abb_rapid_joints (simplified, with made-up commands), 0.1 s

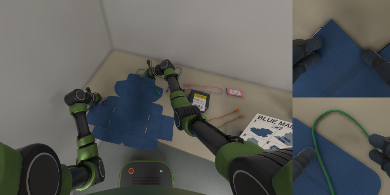R joints -9 36 56 53 -73 47, 772 1 847, 62 30 -73, 46 -89 3, 71, tips 0 -44 145, 12 44 146, -12 45 147. L joints 20 0 111 33 -89 99, 515 329 820, 21 20 -96, 49 -87 -7, 56, tips 0 38 145, 12 -34 146, -12 -37 146. Torso joints 585. Base. Head 0 58. Camera 103 0 1576, 53 0 -85, 0 -100 0
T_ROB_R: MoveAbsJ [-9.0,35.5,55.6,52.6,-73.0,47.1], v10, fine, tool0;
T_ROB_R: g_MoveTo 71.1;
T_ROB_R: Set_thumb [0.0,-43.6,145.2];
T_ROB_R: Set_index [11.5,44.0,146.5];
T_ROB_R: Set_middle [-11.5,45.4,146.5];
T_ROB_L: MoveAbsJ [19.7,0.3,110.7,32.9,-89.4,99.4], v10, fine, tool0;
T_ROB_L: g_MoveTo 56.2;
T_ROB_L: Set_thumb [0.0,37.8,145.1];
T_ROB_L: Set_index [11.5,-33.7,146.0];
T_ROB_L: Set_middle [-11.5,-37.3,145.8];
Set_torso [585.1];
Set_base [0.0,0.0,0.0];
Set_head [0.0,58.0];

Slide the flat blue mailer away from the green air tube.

T_ROB_R: MoveAbsJ [-8.3,29.7,66.1,53.5,-75.5,56.6], v500, fine, tool0;
T_ROB_R: g_MoveTo 63.9;
T_ROB_R: Set_thumb [0.0,-39.5,145.2];
T_ROB_R: Set_index [11.5,39.0,146.5];
T_ROB_R: Set_middle [-11.5,40.4,146.5];
T_ROB_L: MoveAbsJ [19.8,0.1,110.1,33.1,-89.4,98.7], v40, fine, tool0;
T_ROB_L: g_MoveTo 54.3;
T_ROB_L: Set_thumb [0.0,36.1,145.1];
T_ROB_L: Set_index [11.5,-33.5,146.0];
T_ROB_L: Set_middle [-11.5,-35.7,146.6];
